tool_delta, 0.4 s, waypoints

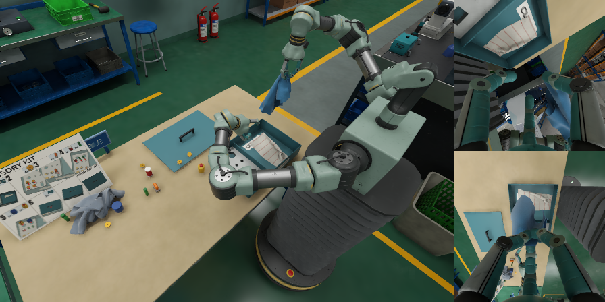R 305 575 943, 0 100 0, 25 0 -97, 1, tips 0 -2 147, 7 5 148, -11 9 146. L 154 780 804, 55 65 53, -68 -3 74, 50, tips 0 33 146, 29 -17 146, -29 -16 146. Base. Camera 1062, 4 77 64, 100 -5 0

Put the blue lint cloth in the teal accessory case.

R500497497500500501506t500516491i480487486m515489491 L503498500500499497499t500500500i500500500m500500500
